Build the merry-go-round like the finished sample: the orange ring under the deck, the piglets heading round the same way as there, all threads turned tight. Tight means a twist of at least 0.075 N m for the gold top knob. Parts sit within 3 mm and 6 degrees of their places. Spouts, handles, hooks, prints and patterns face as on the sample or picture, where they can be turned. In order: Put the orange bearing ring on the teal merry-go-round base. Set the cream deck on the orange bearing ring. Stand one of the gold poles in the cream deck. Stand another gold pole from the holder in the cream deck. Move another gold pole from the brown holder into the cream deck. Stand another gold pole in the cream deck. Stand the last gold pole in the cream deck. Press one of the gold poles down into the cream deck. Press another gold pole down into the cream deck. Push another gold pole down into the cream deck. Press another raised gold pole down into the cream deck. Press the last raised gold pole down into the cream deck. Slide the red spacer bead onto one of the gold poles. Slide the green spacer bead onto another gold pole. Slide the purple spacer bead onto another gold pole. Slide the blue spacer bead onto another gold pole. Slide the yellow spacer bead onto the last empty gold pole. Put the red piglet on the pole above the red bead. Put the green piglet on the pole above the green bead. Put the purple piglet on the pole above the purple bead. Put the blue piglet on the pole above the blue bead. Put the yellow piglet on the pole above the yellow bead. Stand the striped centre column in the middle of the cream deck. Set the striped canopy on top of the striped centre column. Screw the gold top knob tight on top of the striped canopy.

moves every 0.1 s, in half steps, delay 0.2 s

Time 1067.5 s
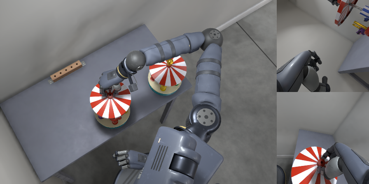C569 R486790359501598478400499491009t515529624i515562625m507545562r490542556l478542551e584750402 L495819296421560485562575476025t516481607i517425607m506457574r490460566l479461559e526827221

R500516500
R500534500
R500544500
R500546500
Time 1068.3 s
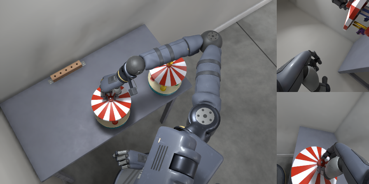C569 R486801359501598478400499491009t515529624i515562625m507545562r490542556l478542551e585754402 L495819296421560485562575476025t516481607i517425607m506457574r490460566l479461559e526827221

Rt500498500i500502500r500499500
Rt500497500i500503500
Rt500496500i500504500
Rt500494500i500507500m500499505r500499502l500498504
Rm500499506r500499506l500499503
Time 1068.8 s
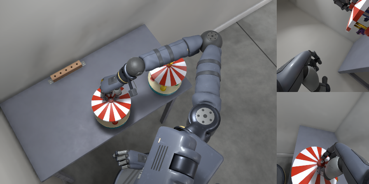C569 R486803359501598478400499491013t515527624i515565625m507545562r490542556l478542551e585754402 L495819296421560485562575476025t516481607i517425607m506457574r490460566l479461559e526827221

Rm499501507r500499505l501498506
Rm499500506l501500503
Ri500501500m500500505r500500502l500500503
Rm500499504r500500502l500500502
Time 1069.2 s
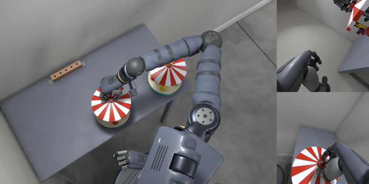C569 R486803359501598478400499491021t515521624i515571625m507544568r490540561l478540555e585754402 L495819296421560485562575476025t516481607i517425607m506457574r490460566l479461559e526827221

Rm500500502r500500502
Rm500500502r500500502
Rm500500501r500500502l501500501
R500498500r500500502
R500482500
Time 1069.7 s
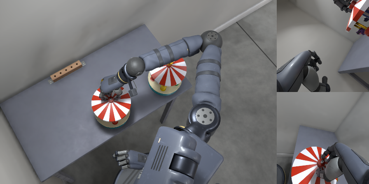C569 R486803359501598478400499491022t515521624i515573625m506544574r490540564l478540558e585754402 L495819296421560485562575476025t516481607i517425607m506457574r490460566l479461559e526827221

R499468502500498500500r500500501l500499501
R498476506501492498500
R495494511503484500500
R492506514503480500500
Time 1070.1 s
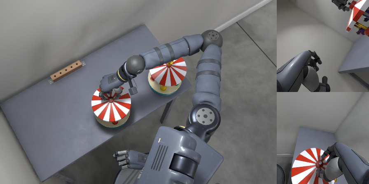C569 R486799360501598478401499490022t515521624i515573625m506544574r490540566l479539559e585753402 L495819296421560485562575476025t516481607i517425607m506457574r490460566l479461559e526827221

R493512517503478500500
R496512517502478501500
R495510514502480501500
R496508509502486501500
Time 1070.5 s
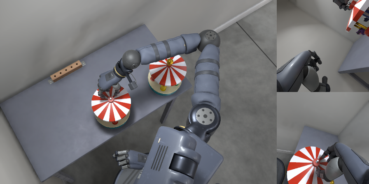C569 R485800363504598480403500477022t515521624i515573625m506544574r490540566l479539560e583753403 L495819296421560485562575476025t516481607i517425607m506457574r490460566l479461559e526827221

R498506506502492501500
hold
R500500500500498500500
R500500500
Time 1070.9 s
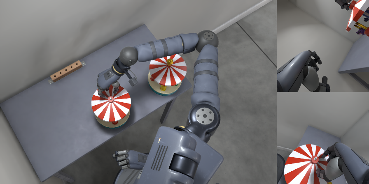C569 R485802365505598482406499466022t515521624i515573625m506544574r490540566l479539560e581755403 L495819296421560485562575476025t516481607i517425607m506457574r490460566l479461559e526827221

hold
hold
Rt500497501i500505501m500500504
Rt500487502i502515502m499502520
Rt500475501i506526501m498522542
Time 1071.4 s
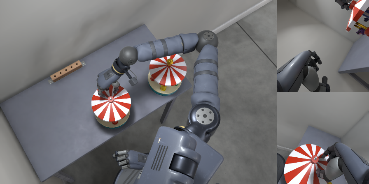C569 R485802365506598482406499465022t515521624i515573625m506544574r490540566l479539560e581755403 L495819296421560485562575476025t516481607i517425607m506457574r490460566l479461559e526827221

Rt500472498i507526498m499554545
Rt500479497i506518497m501555531
Rm502542510
Ri502505498m501519500
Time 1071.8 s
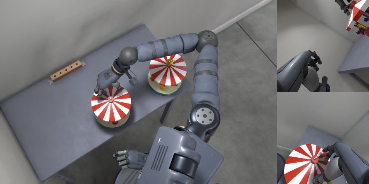C569 R485802365506598482406499465077t515495625i521600626m504576622r490540566l479539560e581755403 L495819296421560485562575476025t516481607i517425607m506457574r490460566l479461559e526827221

hold
hold
hold
hold
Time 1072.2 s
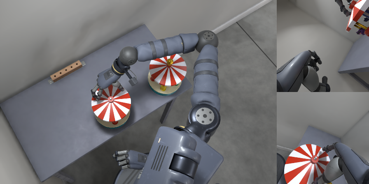C569 R485802365506598482406499465096t515488623i523602626m506606625r490540566l479539560e581755403 L495819296421560485562575476025t516481607i517425607m506457574r490460566l479461559e526827221

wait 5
R499478502
R497460505501498498500t500509501i500499499m500495500
R494458515503488500500t500516501i500491499m500487500
R489468526503478502500t500515501i500492499
R487480532503472502500t500513500m500487500
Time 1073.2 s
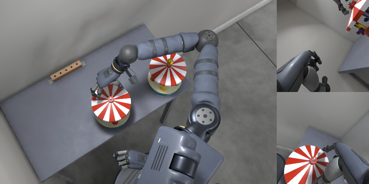C569 R484798366506598482406499465096t515490623i523601626m506605625r490540566l479539560e580753403 L495819296421560485562575476025t516481607i517425607m506457574r490460566l479461559e526827221

R486488534503468502500t500513500i501492499m500488500
R487502535503468502500t500514500i500487500m500488500e467502501
R486512537503468502500t500507500i500487500m500488500e467500501
R488526538503468502500t500503500i500488500m501490500e466508500
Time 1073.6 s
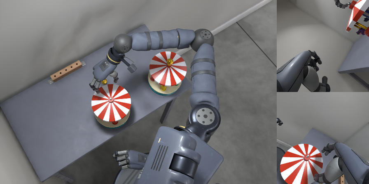C569 R482793371507599485413499450070t515506624i523592625m506591625r490540566l479539560e575753403 L495819296421560485562575476025t516481607i517425607m506457574r490460566l479461559e526827221

R488534538503466502500t500502500i500495500m501495500
R488538541503464502500i500496500m500497500
R488540541505464503500t500503500
R489542536505466503500i500498500m500498500
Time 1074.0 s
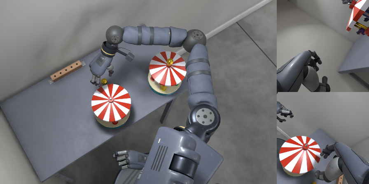C569 R480796380509599489428499430046t515516624i524577625m506576625r490540566l479539560e568755403 L495819296421560485562575476025t516481607i517425607m506457574r490460566l479461559e526827221

R490542535502466504500t501510499i500494500m500494499r500500498l500501498
R490544535502464504500t500503500i500499500m500499500r500501500l501500500
R490546535504464505500t500499500i500501500m500501500r500500501
R492548529504464505500m500503501r500500501l500500501
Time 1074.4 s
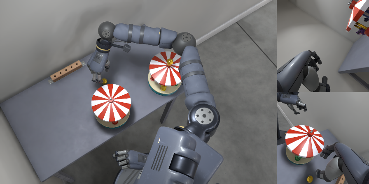C569 R477805388508599494449499414040t515519624i524574625m506574625r490540566l479539560e559759402 L495819296421560485562575476025t516481607i517425607m506457574r490460566l479461559e526827221

R493550524502464504500t500497500
R495552518502462504500
R496554512502462504500e457514482
R498556506501464506500e461516482
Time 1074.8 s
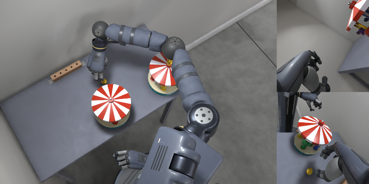C569 R476816395506600497474499403039t515520624i524574625m506574625r490540566l479539560e548764400 L495819296421560485562575476025t516481607i517425607m506457574r490460566l479461559e526827221

R500556503501466506500e465518483
R502556501502466504500
R500552500502468504500
R500550500500474503500
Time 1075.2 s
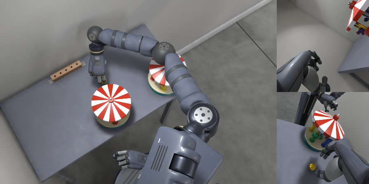C569 R475829398503600499504499400040t515519624i524574625m506574625r490540566l478539560e540768396 L495819296421560485562575476025t516481607i517425607m506457574r490460566l479461559e526827221

R500548500500482503500
R500536500500490503500
R500524500
R500512500
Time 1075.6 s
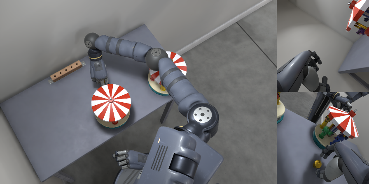C569 R475840398500600500524500403040t515519624i524574625m506574625r490540566l478539560e533772391 L494819296421560485562575476025t516481607i517425607m506457574r490460566l479461559e526827221

hold
hold
R498504499
R498510499t500504500i500496500m500495500
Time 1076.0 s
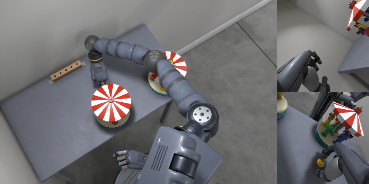C569 R475844398500600500525500403040t515519624i524574625m506574625r490540566l478539560e532774390 L495819296421560485562575476025t516481607i517425607m506457574r490460566l479461559e526827221

Rt500505500
R500504500t500505500i500496500m500495500
Rt500504500i500496500m500495500
Rt500504500i500496500m500495500
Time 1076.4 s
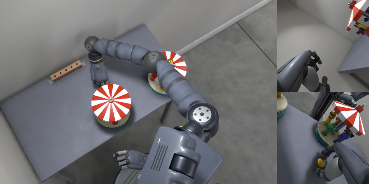C569 R475845398500600500525500403032t515523624i524571625m506570625r490540566l478539560e532775390 L495819296421560485562575476025t516481607i517425607m506457574r490460566l479461559e526827221

Ri500496500m500495500
Rt500504500i500496500m500494500
Rt500499500i500495500m500499500
Rt500501500i500499500m500499499
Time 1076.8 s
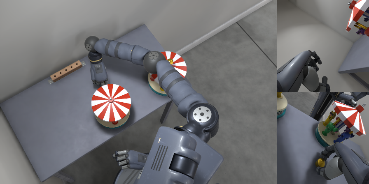C569 R475845398500600500525500403025t515526624i524567625m506566626r490540566l478539560e532775390 L495819296421560485562575476025t516481607i517425607m506457574r490460566l479461559e526827221

Rt501510498i499497499m500496498r500500499l501500499
Rt502520495i499494498m500491497r500500497l501500497
Rt501518495m500492497
Ri499492498m499491497r500500497
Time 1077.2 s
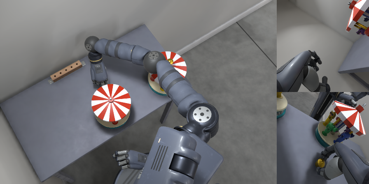C569 R475845398500600500525500403024t515526625i524565625m506564625r490540566l479539560e532775390 L495819296421560485562575476025t516481607i517425607m506457574r490460566l479461559e526827221

Rr500500497l501500498
Rl501500498
Rr500500497l500500498
Rr500500497l500500498
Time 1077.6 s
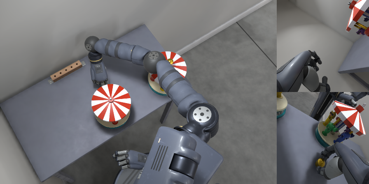C569 R475845398500600500525500403021t516528624i524565625m506563625r490540562l479539556e532775390 L495819296421560485562575476025t516481607i517425607m506457574r490460566l479461559e526827221

R500496500
R500478500r500501497l500501498
R500454500500502500500
R500426500500508500500e524464524
R500408497498512499500r499501499l500501499e529456525
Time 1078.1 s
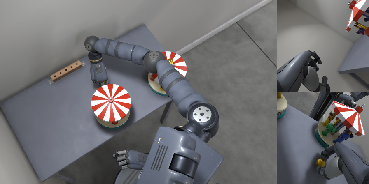C569 R475845398500600500525500403021t516528624i524565625m506563626r490540559l479539554e532774390 L495819296421560485562575476025t516481607i517425607m506457574r490460566l479461559e526827221

R504398491498516499500e536454528
R505398482498518499500
R509406470500518500500t500517495i499491497m500491496r500501499l500501499
R514418456500516500500t500519494i499490497m500490496
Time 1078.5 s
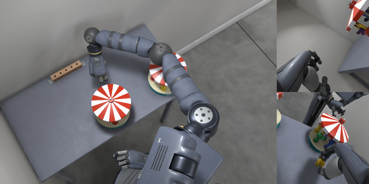C569 R475825397500600500517500401021t516528624i524565625m506563626r490541557l478541552e539766396 L495819296421560485562575476025t516481607i517425607m506457574r490460566l479461559e526827221

R515426447498514499500t501520494i499489497m500489496r500502499
R517430444498514499500t502522493m500488495e537474514
R518436439497516500500i498489497e542474513
R521444432497516500500e539480510
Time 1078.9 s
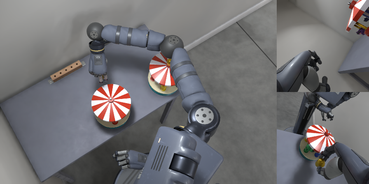C569 R477808390500600500506500400021t515528624i524565625m506563625r490542556l478542551e549759400 L495819296421560485562575476025t516481607i517425607m506457574r490460566l479461559e526827221

R524450421498516499500e536482508
R525456415498516499500
R522472423497514500500
R519486438499512502500
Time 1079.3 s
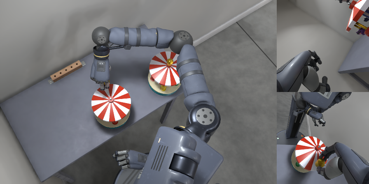C569 R482794374500600499493499400021t515528624i524565625m506563625r490543556l478542551e557754402 L495819296421560485562575476025t516481607i517425607m506457574r490460566l479461559e526827221

R513500460500508500500
R507506480498504499500
R501506491
hold
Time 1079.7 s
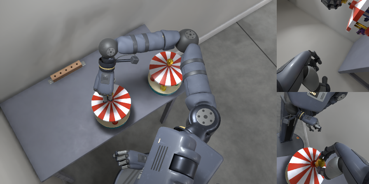C569 R486790360499600499485499401021t515528624i523565625m506563625r490543556l478542551e561753403 L495819296421560485562575476025t516481607i517425607m506457574r490460566l479461559e526827222

hold
hold
R500504500
R499510502
R499512502
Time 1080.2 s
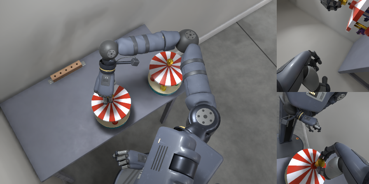C569 R486791359500600498484498401021t515528624i524565625m506563625r490543556l478542551e562754403 L495819296421560485562575476025t516481607i517425607m506457574r490460566l479461559e526827221

R500512500
R500510500
R500508500
hold
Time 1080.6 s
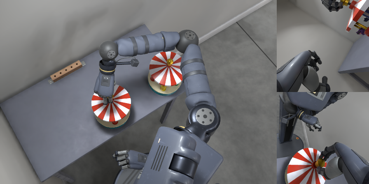C569 R486793359500600498484498401021t515528624i523565625m506563625r490543556l478542551e562755403 L495819296421560485562575476025t516481607i517425607m506457574r490460566l479461559e526827221

R500502500
hold
hold
hold
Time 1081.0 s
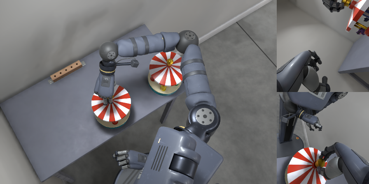C569 R486794359500600498484498401021t515528624i524565625m506563625r490543556l478542551e562756403 L495819296421560485562575476025t516481607i517425607m506457574r490460566l479461559e526827221

R497504500502500501500
R497508500503506500500
R499510502503532500500
R499510502501560498500e555490505
R500508503500584500500e569484502
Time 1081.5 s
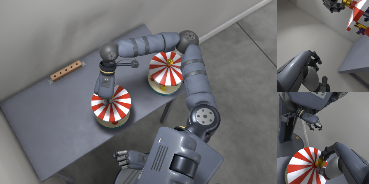C569 R486795359500600499482499402021t516528624i524565625m506563625r490543556l478542551e562756403 L495819296421560485562575476025t516481607i517425607m506457574r490460566l479461559e526827221

R500510503500598500500e573482500
R499510502500598500500
R499508502500590500500t500523492m500490496
R500508500500586500500
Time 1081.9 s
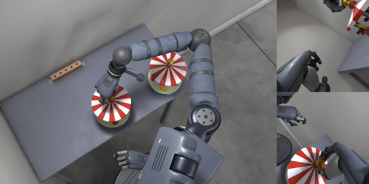C569 R486795359500600500439500420020t516528624i524565625m506563625r490543556l478542551e575752403 L495819296421560485562575476025t516481607i517425607m506457574r490460566l479461559e526827221

R500510500498586499500
R500508500498586499500e482508502 Le500498500
R500508500500590500500
R500510500500596500500
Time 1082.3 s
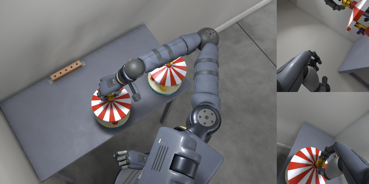C569 R486795359500600500402500483021t515528624i524564625m507563625r490543556l478542551e580750403 L495819296421560485562575476025t516481607i517425607m506457574r490460566l479461559e526827221

R498508499500600500500
R498508499500604500500e380500489
R498508499500606497500t504523493e373480482 Le498494499
R498510499500608497500e378446473
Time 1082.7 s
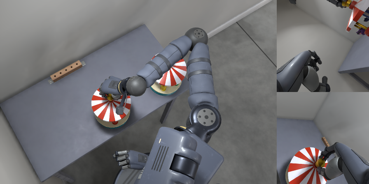C569 R487795359500600500409500541021t514528624i524564625m507563625r490543556l478542551e567751404 L495819296421560485562575476025t516481607i517425607m506457574r490460566l479461559e526827221

R498508499501608498500e388418461
R497508498501606498500e404410452
R497508498501596498500e424416449
R498508499501582498500e445430454
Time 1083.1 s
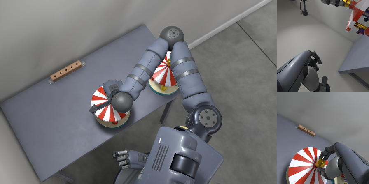C569 R487795359499600499465501593021t513528624i523564625m507563625r490543556l478542551e542741398 L495819296421560485562575476025t516481607i517425607m506457574r490460566l479461559e525826221

R498508499500552497500e469460471
R497508500498522499500
R497508500
Rt506523493
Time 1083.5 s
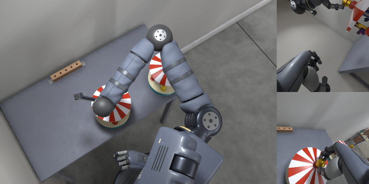C569 R487795359499600501528499596021t513528624i524564625m507563625r490543556l478542551e531726390 L495819296421560485562575476025t516481607i517425607m506457574r490460566l479461559e526827221

Rt505520494i499491497m499490497
R497504500t502508498i499496499m500496499
R497500500t499499500i500501500m500501500e499484494
R497500500t499498500i500502500m500502500e499478492
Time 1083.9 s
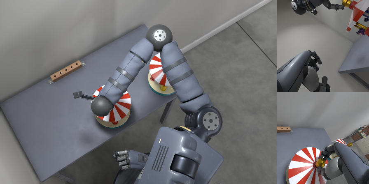C569 R487795359500600500533500594021t514528624i524564625m507564625r490543556l478542551e531726390 L495819296421560485562575476025t516481607i517425607m506457574r490460566l479461559e526827221

R497500500500498500500t500497500i500503500m500503500e500476490
R497500500500478500500t500497500i500504500m500504500e510462490
R498500499500450500500t501492500i500507500m500509500r500498504l501498502e524462497
R500500500500424500500t501494500i500506500m500509499r500499503l500499503
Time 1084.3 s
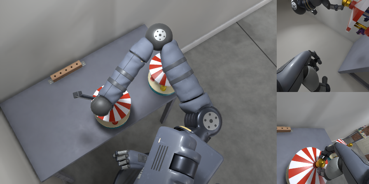C569 R487795359500600500533500595025t513526624i524566625m506566625r490543556l478542551e531722388 L495819296421560485562575476025t516481607i517425607m506457574r490460566l479461559e526827221

R502500501500410500500t502496500m500505500r500498507l501498506
R502500501500404500500i500502500r500500504l500499504
R502500501500402500500r500500504
R503500500500402500500r500500502l500500502
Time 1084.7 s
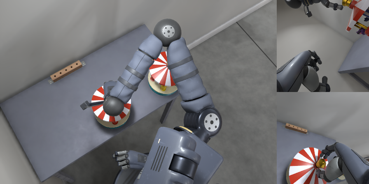C569 R486795359500600500482500598040t514519624i524573625m506575625r490542560l478540554e539718391 L494819296421560485562575476025t516481607i517425607m506457574r490460566l479461559e526827221

R501500498500402500500r500500502
R500500500500404500500r500500502e609530523
R502500501500406500500r500500502l501500501
R500498500499412502500r500499501
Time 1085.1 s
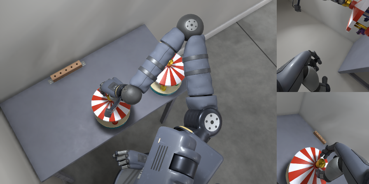C569 R486795359501600500427500568040t515519624i524574625m506574625r490541563l478540557e561723399 L495819296421560485562575476025t516481607i517425607m506457574r490460566l479461559e526827221

R500500500497422500500r500499501l501500501e553512501
R499500502498426499500
R497500500500430500500
R497500500499432502500l500499501e506538509
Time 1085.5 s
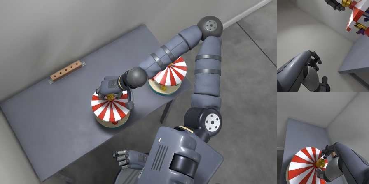C569 R487795359500600500400500507040t515519624i524574625m506574625r490541565l479540559e577727400 L495819296421560485562575476025t516481607i517425607m506457574r490460566l479461559e526827221

R499500502499430502500e495562514
R500502503500424500500e484572516
R502502501500416500500t500502500i500498500m500497500
R501500498500408500500t500505500i500495500m500495500
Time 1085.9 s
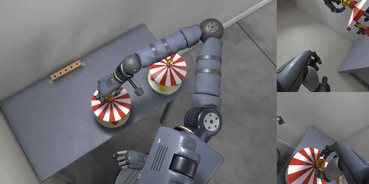C569 R486795359500600500413500450040t515519624i524574625m506574625r490540566l479539560e579734402 L495819296421560485562575476025t516481607i517425607m506457574r490460566l479461559e526827221

R500500497500404500500m500495500
R497500498500412500500t500504500i500495500m500495500
R498500499500426500500t500504500i500495500m500495500
R500500500500452500500i500495500m500495500e459500496
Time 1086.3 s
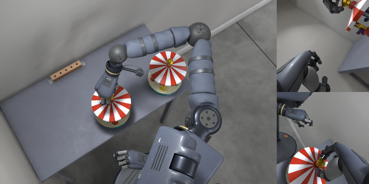C569 R487795359500600500462500408033t515522624i524570625m506570625r490540566l479539560e568743403 L495819296421560485562575476025t516481607i517425607m506457574r490460566l479461559e526827221

Rt500504500i500495500m500495500
Rt500504500i500499500m500494500
Rt500502499i500498499m500498499
R500500503500500500500t501511497i499494498m500495497r500500498l500501498
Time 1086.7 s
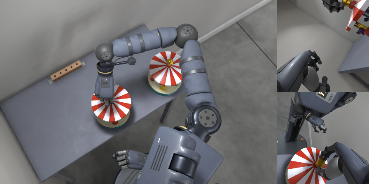C569 R486795359500600500498500400025t515526624i524566626m506565626r490540566l479539560e559744403 L494819296421560485562575476025t516481607i517425607m506457574r490460566l479461559e526827221

Rt501516496i499491498m500493496r500500497l501500497
R500500500t501517495m499491496
R500502500t502517495i498490497m499490496r500500497l501501497
R499506502500502500500r500500497l501501497
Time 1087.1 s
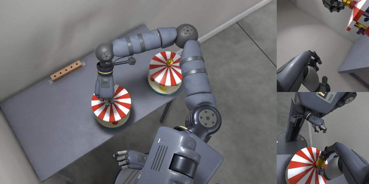C569 R486795359500600500498500400023t515527624i524565625m506565625r490540565l478539559e559744403 L495819296421560485562575476025t516481607i517425607m506457574r490460566l479461559e526827221

R499508502500524500500
R499506502502552501500t502519494i499489497r500500497l500500498
R500506503502574501500t501520494m500490496l500500498e565492504
R500506503500590500500r500501497l500500498
